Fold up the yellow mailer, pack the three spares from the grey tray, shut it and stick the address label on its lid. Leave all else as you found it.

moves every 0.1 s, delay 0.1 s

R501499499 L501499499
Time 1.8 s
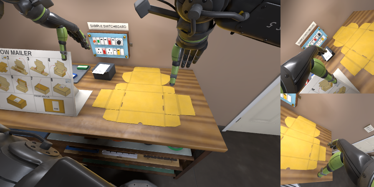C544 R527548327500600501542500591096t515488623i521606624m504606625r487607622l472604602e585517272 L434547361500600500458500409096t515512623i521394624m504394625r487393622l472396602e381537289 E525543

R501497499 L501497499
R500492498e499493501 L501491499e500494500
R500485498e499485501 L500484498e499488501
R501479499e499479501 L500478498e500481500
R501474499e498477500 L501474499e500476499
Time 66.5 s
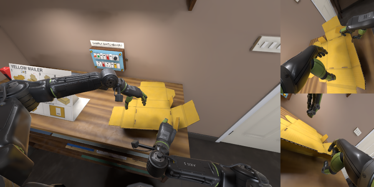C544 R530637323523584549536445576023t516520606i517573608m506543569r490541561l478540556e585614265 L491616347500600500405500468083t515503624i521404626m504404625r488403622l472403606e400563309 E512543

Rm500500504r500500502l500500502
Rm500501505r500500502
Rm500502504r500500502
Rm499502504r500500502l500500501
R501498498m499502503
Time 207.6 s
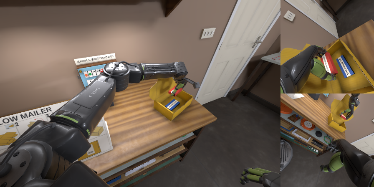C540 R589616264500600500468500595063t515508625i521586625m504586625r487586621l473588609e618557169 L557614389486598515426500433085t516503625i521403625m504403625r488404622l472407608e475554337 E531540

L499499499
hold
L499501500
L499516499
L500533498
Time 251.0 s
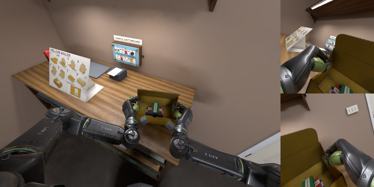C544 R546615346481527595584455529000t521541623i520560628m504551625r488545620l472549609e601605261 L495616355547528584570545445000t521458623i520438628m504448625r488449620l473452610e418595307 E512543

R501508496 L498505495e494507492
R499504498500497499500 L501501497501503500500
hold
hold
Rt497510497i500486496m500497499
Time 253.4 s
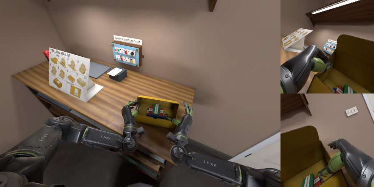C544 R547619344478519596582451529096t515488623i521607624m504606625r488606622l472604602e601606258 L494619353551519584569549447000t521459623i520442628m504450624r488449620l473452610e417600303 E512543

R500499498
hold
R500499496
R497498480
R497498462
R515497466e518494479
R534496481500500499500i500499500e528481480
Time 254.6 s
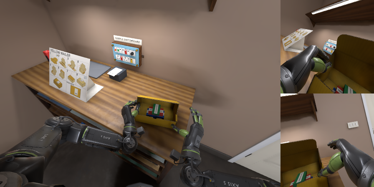C544 R548611325483530594570436533096t515488623i521606624m504606625r488607622l472604602e609602252 L493619353551519584569549447000t521458623i520442628m504450624r488449620l473452610e416600303 E512543

R453465500493499471500e462518528
R457461505493499471500e457516527 Lt500488495i500515495
R462457508493499472500e456509530
R472462510495499476500e463502527
R482470511496499482500e472501519
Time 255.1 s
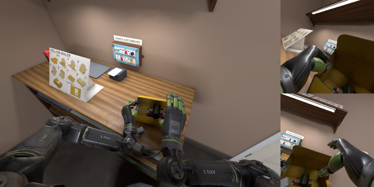C544 R523589325506548587523414546096t515488623i521606624m504606625r488607622l472604602e588609269 L494619353551519584569549447000t522459623i521442628m505450624r488449620l473452610e417600303 E512543

R491475523493496493500e484494516
R496478536490492504500e497485516
R499479544489491508500e503480517
R500480543489491509500e503480517
R500486527493494507500
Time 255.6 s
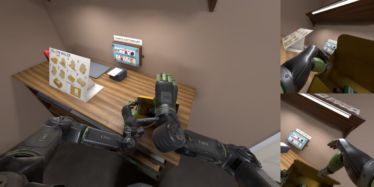C544 R517578338504559580510420559096t515488623i521606624m504606625r488607622l472604602e580604279 L494619353551519584569549447000t522459623i522442628m505450624r488449620l473452610e417600303 E512543

hold
R501498500
hold
hold
hold
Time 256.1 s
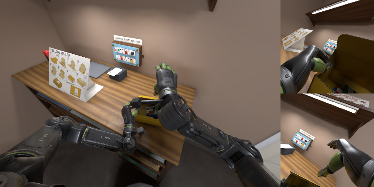C544 R516573347495566575511426566096t515488623i521606624m504606625r488607622l472604602e580601282 L494619352551519584569549447000t522459623i522442628m505450624r488449620l473452610e417600303 E512543

R501500499
R501501500
hold
hold
hold
R500499498
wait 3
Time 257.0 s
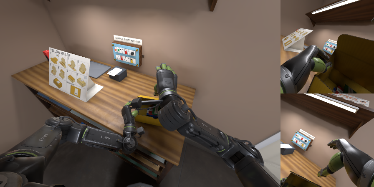C544 R516574347495566575511426566096t515488623i521606624m504606625r488607622l472604602e580601281 L494619352551519584569549447000t523459623i522442628m505450624r488449620l473452610e417600303 E512543

Lt500488496
hold
hold
hold
hold
hold
hold
hold
hold
Lt500487495
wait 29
R501508501496500500500
R501517504492500501500
R501520505491500502500
R501518504492500502500
R501510501495500501500
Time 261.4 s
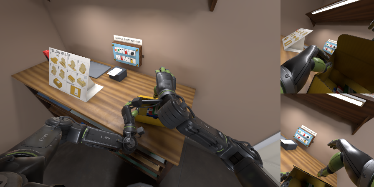C544 R517580349494573568512432573096t515488623i521606624m504606625r488607622l472604602e580602280 L494619352551519584569549447000t523459623i522442628m505450624r488449620l473452610e417600303 E512543

hold
R501500499t499497500
hold
hold
Rt499496498
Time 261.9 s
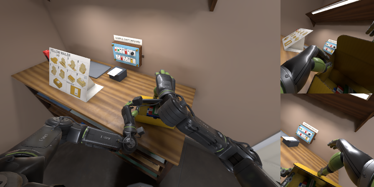C544 R517583350493576565513436576096t516490624i521606624m504606625r488607622l472604602e580603280 L494619352551519584569549447000t523459623i522442628m505450624r488449620l473452610e417600303 E512543

Lt499487495i498514496
Rt499496498 Lt500494498i499507498
Lt500501500i501500500e498503496
Rt499497499 L500499499t500503500i501498500m500497500r500497500l500497500
Rt499499499 Lt500504500i500496500m500495500r500495500l499495500
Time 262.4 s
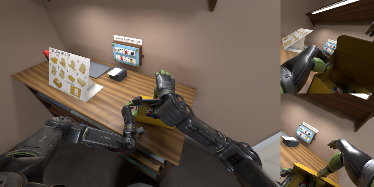C544 R517583350493576565513436576096t516489623i521606624m504606625r488607622l472604602e580603280 L494619352551519584569549447000t523459624i521441628m505450624r488449620l473452610e416601302 E512543

Rt499500500 Lt497512500i500487498m500486501r500489500l499483501
Rt499501500 Lt495525500i499477497m500476501r500479501l500471500
Rt499502501 Lt494522501i499484498r500481501l500474500
Rt499502501 Li499490499m500486500
Rt500502501 Lt497505500i500498500m500492500r500490500l501493499
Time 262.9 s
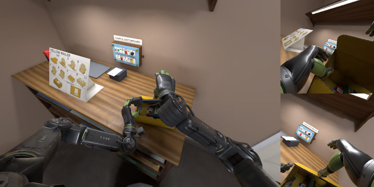C544 R517583349493576565513436576096t515491623i521606624m504606625r488607622l472604602e580603280 L494619352551519584569549447042t518481624i521421625m504427625r488429621l472424610e416601301 E512543

Rt500501500
Rt500498500
Rt500496500
Rt500495499
Rt500495498 L500498498e498504496
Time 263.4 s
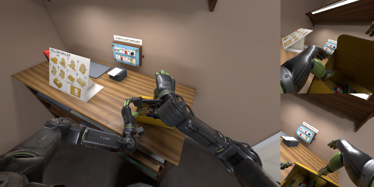C544 R517583349493576565513436576096t515492624i521606624m504606625r488607622l472604602e580603280 L494619352551519584569549447052t516486624i521420625m504420625r488419621l473417609e416601301 E512543

Rt500495498 Le497506494
Rt500495498 L499499498
L497499485e494511486
Rt499496499 L494499465e488521471
L480498468e476515467
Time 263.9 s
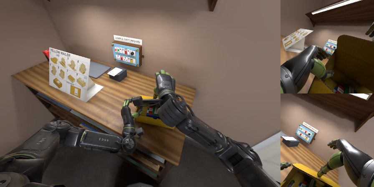C544 R517583349493576565513436576096t516488623i521606624m504606625r488607622l472604602e580603280 L493619350551519584569549447052t516486624i521420625m504420625r488419621l473417609e414604297 E512543

L462497489
L463495508494504504500
Rt498497499 L478491519484511510500
Rt499497499 L489488522477515513500
L493488521475516515500
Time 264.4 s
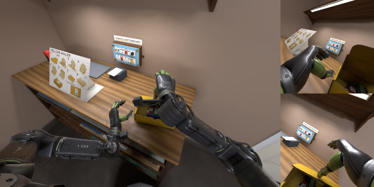C544 R517583350493576565513436576096t515487623i521606624m504606625r488607622l472604602e580603280 L480618345554528580564548440052t516486624i521420625m504420625r488419621l473417609e396598288 E512543

L494488519476516515500e475449505
L494489518478515514500e483453506
R500503496499498500500 L497490520484516514500
R498514492495494501500e509502493 L504493527496521515500
R497524488492491502500e513505488 L510496533506525515500
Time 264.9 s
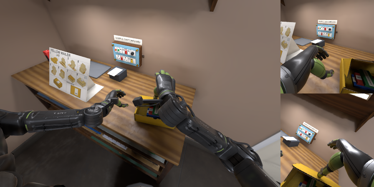C544 R517584349492576565512436576096t515487623i521606624m504606625r488607622l472604602e581603279 L476614356559572538527527407052t516486624i521420625m504420625r488419621l473417609e384573291 E512543

R496527487492490502500t500498499e513507486 L514498534510527516500
R496525487492490501500 L517500533511527516500
R496523490493490501500t499498499 L521501530512527516500
R496521492495489501500 L526503526512527516500
R496520493496488501500 L531504521511527516500
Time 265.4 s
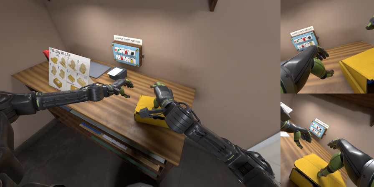C544 R514598343480584550499449586096t516488623i521606624m504606625r488607622l472604602e587606272 L483614374551583523470542414052t516486624i521420625m504420625r488419621l473417609e391564301 E512543

R496520493496488501500 L534505516512527516500
R496520492495489501500 L535505512512527516500
R496519493495489501500 L535508508511526516500e554479525
R495519496495488500500t500498499 L535509506512527516500e554490520
R495520498495488499500t501499500 L534514503511527516500
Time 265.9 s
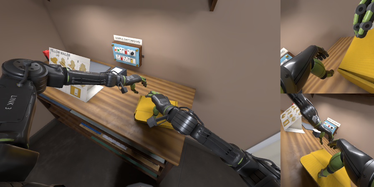C544 R510610339470588537480457588096t514487622i521606624m504606625r488607622l472604602e594606267 L500618382536591519422541453052t516486624i521420625m504420625r488419621l473417609e416547318 E512543

R495520498494487499500t501500500 L533516501511526515500
R495520498494487499500t501502500 L530518497510525514500e545514507
R494519498495488500500t500502500e507489506 L522517495508520512500e532518504
R495516498496490500500t500502500 L513513494506513508500
R497508499498495500500t500504501 L504506492503506503500
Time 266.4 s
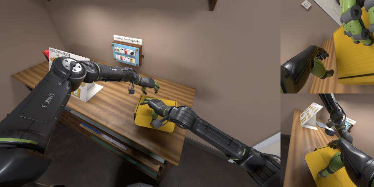C544 R507621337465592518458467585096t515488622i521606624m504606625r488607622l472604602e597601268 L515628383520595523402520502052t516486624i521420625m504420625r488419621l473417609e440551323 E512543

Rt499506502 L499503490
R499501499500500500500t498507502 L497501490
Rt499507502 L498500492
Rt499505501 L499499496
Rt499503500
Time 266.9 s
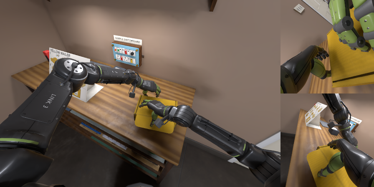C544 R506623337464592513454470584096t516489623i521606624m504606625r488607622l472604602e598599270 L516631379519595524402518508052t515486624i521420625m504420625r488419621l473417609e440551324 E512543

Lt500501500
R499501500t498503500
Rt498504501
hold
hold
Rt498504501
Lt500500501
Rt497504501
hold
Lt501500500
Rt497503500
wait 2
